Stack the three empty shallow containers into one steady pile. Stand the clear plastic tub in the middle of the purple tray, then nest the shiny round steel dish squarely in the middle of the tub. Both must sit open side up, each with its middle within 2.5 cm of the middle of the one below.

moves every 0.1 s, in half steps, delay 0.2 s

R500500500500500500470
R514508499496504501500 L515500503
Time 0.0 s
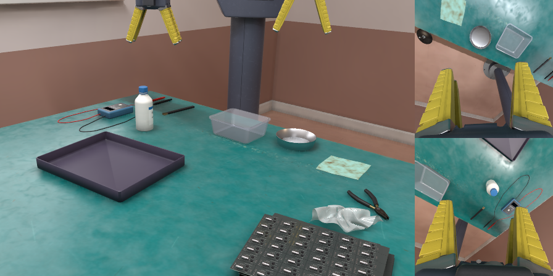C522 R461546557500600500401500517110e403503619 L566535543500600500401500516110e638490589

R534518497493510504500 L538500506
R560532493487516507500 L568500512
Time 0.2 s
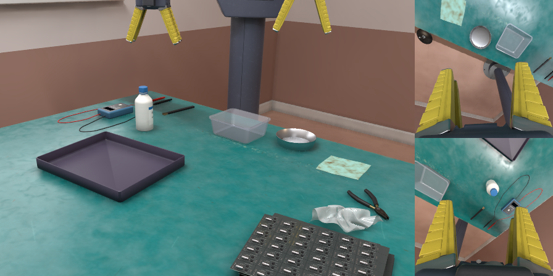C522 R462547557500600499402500518110e403503619 L567535544500600500401500516110e639490589

R578542491483520508500 L589500516e576506531
R590550491481522508500 L600500517e584508539
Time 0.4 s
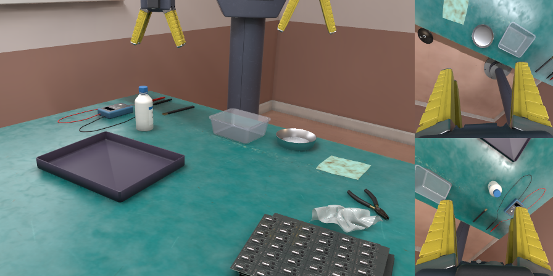C522 R467550556497600495403498523101e406505616 L574535545500600500401500516110e645490592

R596552492480524510500 L606500518e585508543
R598552491478526511500 L606500518e584506547
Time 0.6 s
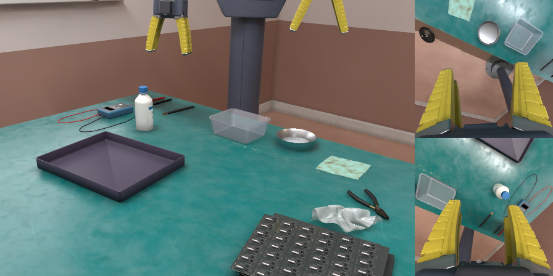C522 R477555555493599489405497531081e411508612 L584535547500600500401500516110e654491596

R596550492477526509500 L609500520e580504550
R596552490477526509500e586534451 L600502517e570504548
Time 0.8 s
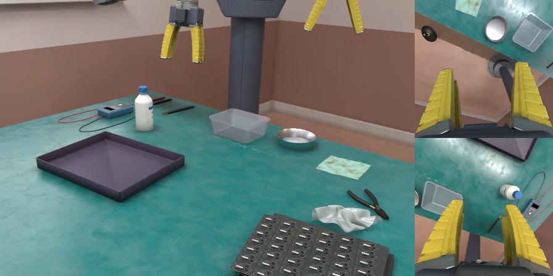C522 R487561554488598482409496540080e419511606 L596534549500600499401500516110e663492601

R596552490477526509500e596534451 L587500516e559504545
R594554492479524509500e601532456 L564500511
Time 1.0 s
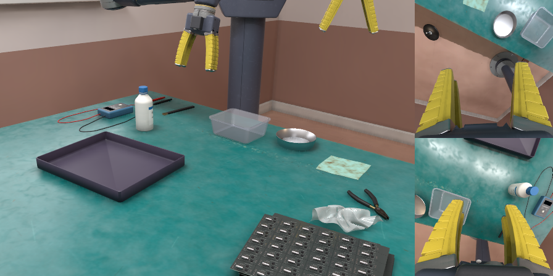C522 R497566553483595476413497549080e428515601 L606535551500600500401500516110e671493606

R591556493481522508500e602532462 L539500508
R584562492485516507500 L517500503
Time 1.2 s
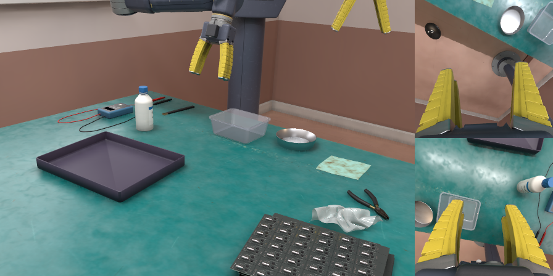C522 R507572552477593471418498557080e438518596 L614534552500600500401500516110e676493610

R576570492489510504500 L506500501
R562568495494506501500
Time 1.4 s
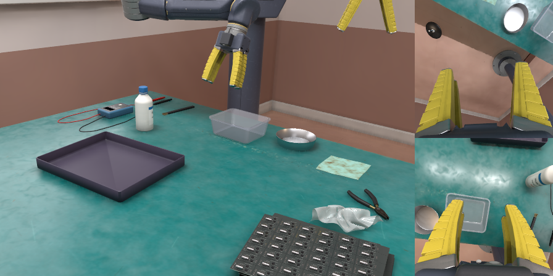C522 R516578552472590467422499563080e449522593 L616535552500600500401500516110e677493611

R547562498
R530544498
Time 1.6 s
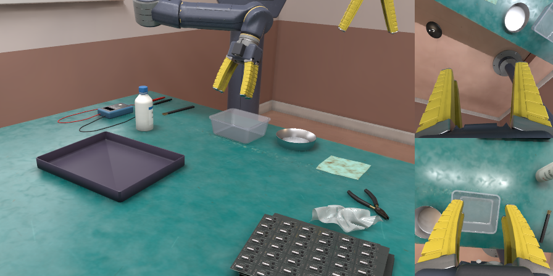C522 R523586551470589466424499565080e457526592 L616534553500600500401500516110e677493611

R514526499
R506510499 L500500500
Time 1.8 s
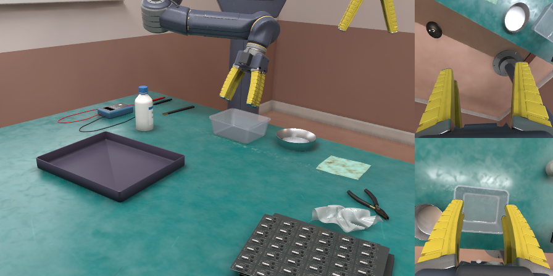C522 R527591551470589466424499565080e461530592 L616534552500600500401500516110e677493611

hold
hold
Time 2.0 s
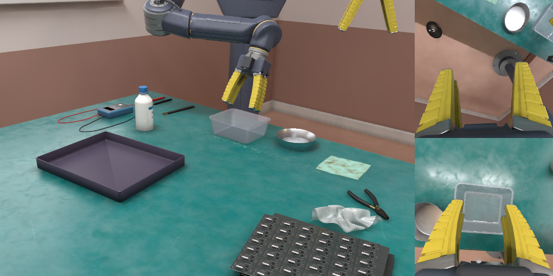C522 R528592551470589466424500565080e462531593 L616534552500600500401500516110e677493611

R498502500
R495516497
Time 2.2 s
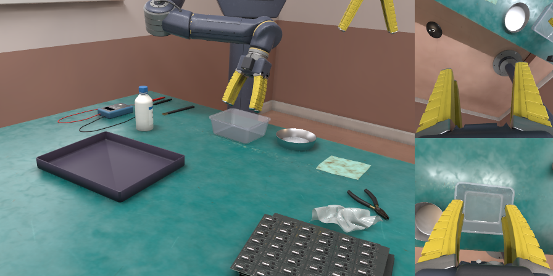C522 R528592551471589466424500565080e462531593 L616534552500600500401500516110e677493611

R492532493
R494546493
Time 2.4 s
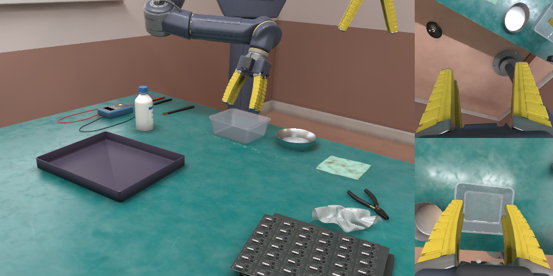C522 R527593550471589466424500565080e462532593 L616534553500600500401500516110e677493611

R495552497
R498550500
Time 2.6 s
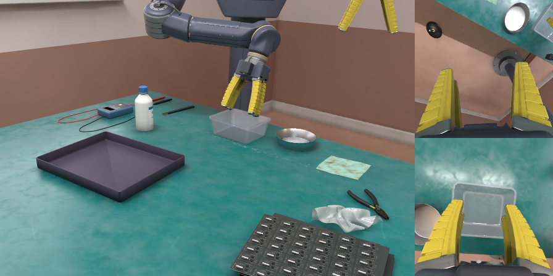C522 R526598550471589466424500565080e462535595 L616534552500600500401500516110e677493611

R500540498498500500523
R500528500
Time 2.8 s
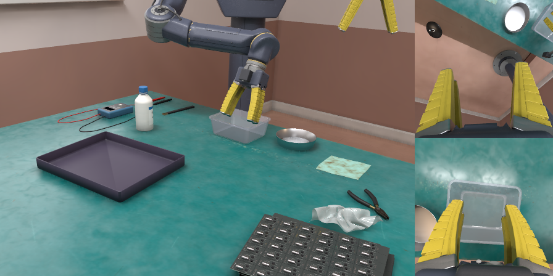C522 R526604550470589466424500565080e462538596 L616534552500600500401500516110e677493611

R500516500
R498508500
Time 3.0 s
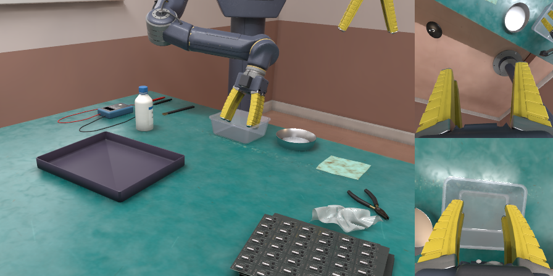C522 R526607549470589466424500565081e463540597 L616535552500600500401500516110e677493611

hold
hold
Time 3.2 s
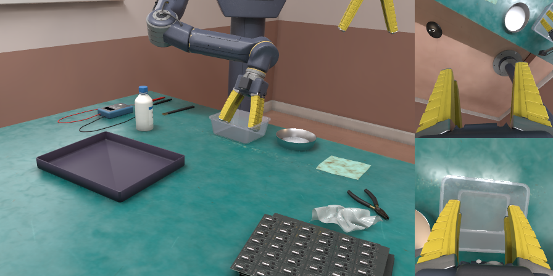C522 R526608549470589465424500565095e463540597 L616534553500600500401500516110e677493611

hold
hold
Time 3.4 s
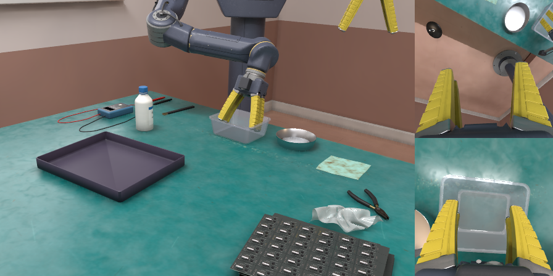C522 R526608549470589465424500565097e463540597 L616534553500600500401500516110e677493611

R500482500
R498462500
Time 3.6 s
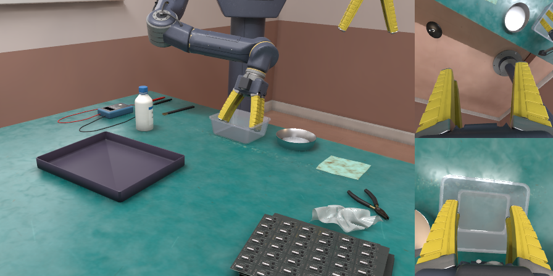C522 R526608549470589465424500565097e463540597 L616534553500600500401500516110e677493611

R490446492
R478442482
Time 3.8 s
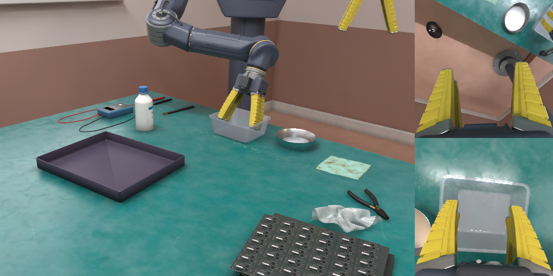C522 R526604550470589465424500565097e462538596 L616534552500600500401500516110e677493611

R456450468502498500500
R435462457
